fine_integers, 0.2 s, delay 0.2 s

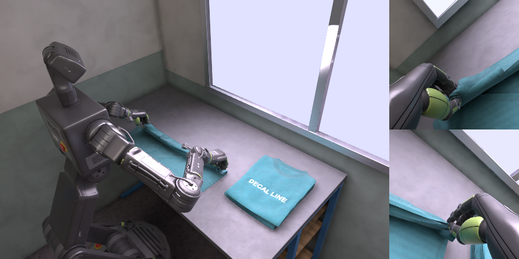R 483 -302 63, 20 0 -98, 98 0 20, 0, tips 17 50 121, 22 60 127, 3 54 126, -13 48 122, -28 51 109. L 402 185 108, 20 1 -98, -98 0 -20, 2, tips 15 -41 122, 21 -58 125, 4 -59 125, -12 -55 122, -27 -57 110. Base. Camera -240 -1030 1061, 51 62 -60, 73 -68 -7
48293,-30170,6280,21239,21150,2130,0,1657,5006,12125,2176,6036,12679,317,5363,12572,-1275,4830,12180,-2803,5106,10946,40183,18472,10812,-21095,21180,-2003,205,1524,-4130,12210,2051,-5817,12504,389,-5853,12462,-1230,-5469,12175,-2721,-5652,10950,0,0,0

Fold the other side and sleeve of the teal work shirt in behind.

47493,-30185,5233,20944,20937,2569,0,1573,5219,12054,2026,4839,12263,382,5084,12416,-1275,4823,12180,-2794,5102,10947,37859,18597,8179,-20863,20942,-2329,0,1572,-4599,12039,2025,-5352,12361,389,-5700,12364,-1231,-5457,12176,-2714,-5635,10950,0,4,-1
